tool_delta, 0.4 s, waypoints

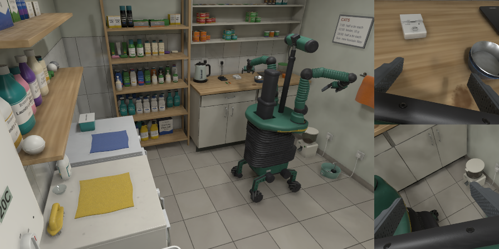R 1233 708 1959, -3 65 76, 100 5 0, 110. L 720 796 2793, 12 62 78, 99 0 -15, 109. Base. Camera 1806, 0 47 88, 100 -1 0

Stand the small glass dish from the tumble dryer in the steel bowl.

R499499498500500500500 L500499496499500500501 B435481555
